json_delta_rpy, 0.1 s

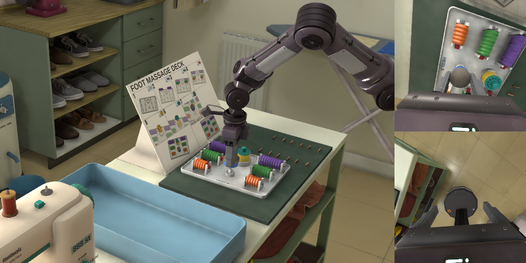R 375 -21 136, 0 0 -100, 0 -100 0, 110. L 211 613 75, 0 0 -100, 92 -40 0, 46. Base. Camera -1269 884 897, 89 -10 -44, -9 -100 5

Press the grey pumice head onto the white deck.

{"left": {"grip": 0.33}}
